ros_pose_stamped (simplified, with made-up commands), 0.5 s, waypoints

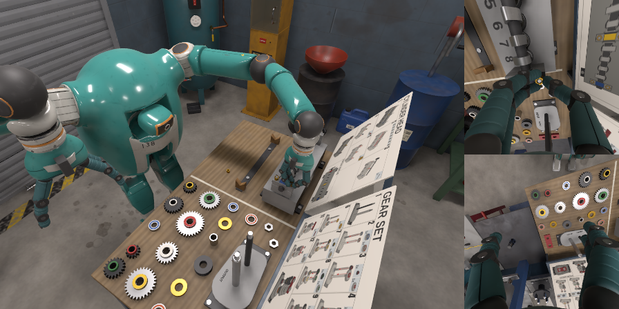R 418 -319 1205, 0 1 -100, 0 100 1, 126, tips 0 -75 146, 12 74 147, -12 74 147. L 612 188 977, -1 -1 -100, 100 1 -1, 1, tips 0 9 146, 12 -8 147, -12 -8 147. Base. Camera 845 -343 1629, -49 52 -70, 72 69 1
right_pose: {position: {x: 0.4182, y: -0.3193, z: 1.2050}, orientation: {x: 0.000, y: 1.000, z: 0.003, w: 0.000}}
right_gripper: {position: 0.1261}
right_thumb: {thumb_x: 0.0000, thumb_y: -0.0749, thumb_z: 0.1456}
right_index: {index_x: 0.0115, index_y: 0.0736, index_z: 0.1467}
right_middle: {middle_x: -0.0115, middle_y: 0.0736, middle_z: 0.1467}
left_pose: {position: {x: 0.6119, y: 0.1879, z: 0.9768}, orientation: {x: -0.705, y: -0.709, z: 0.005, w: 0.001}}
left_gripper: {position: 0.0005}
left_thumb: {thumb_x: 0.0000, thumb_y: 0.0093, thumb_z: 0.1457}
left_index: {index_x: 0.0115, index_y: -0.0084, index_z: 0.1466}
left_middle: {middle_x: -0.0115, middle_y: -0.0082, middle_z: 0.1466}
base: {forward: 0.0000, left: 0.0000, turn_left: 0.000}

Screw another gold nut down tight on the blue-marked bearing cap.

right_pose: {position: {x: 0.4177, y: -0.3189, z: 1.2052}, orientation: {x: 0.000, y: 1.000, z: 0.002, w: 0.000}}
left_pose: {position: {x: 0.6102, y: 0.1861, z: 0.9767}, orientation: {x: -0.981, y: -0.194, z: 0.004, w: -0.001}}
left_gripper: {position: 0.0004}
left_thumb: {thumb_x: 0.0000, thumb_y: -0.0003, thumb_z: 0.1413}
left_index: {index_x: 0.0115, index_y: -0.0013, index_z: 0.1443}
left_middle: {middle_x: -0.0115, middle_y: -0.0015, middle_z: 0.1439}
base: {forward: -0.0001, left: 0.0000, turn_left: 0.000}
